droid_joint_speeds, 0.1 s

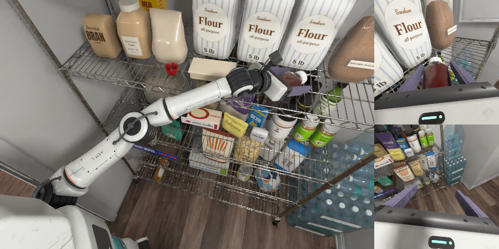R joints 5 61 23 137 -102 81 30, 437 -284 1090, 66 36 -66, 26 -93 -24, 128. L joints 112 7 -109 23 -86 39 21, 862 196 1305, 92 -3 -38, -3 -100 0, 88. Torso joints 388. Camera 330 -94 1782, 24 53 -81, 88 -47 -5

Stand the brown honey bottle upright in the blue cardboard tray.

[0.00, 0.00, 0.00, 0.00, 0.00, 0.00, 0.00, 0.00, 0.00, -0.01, 0.00, -0.01, 0.00, 0.00, -0.01, 0.33, 0.000]
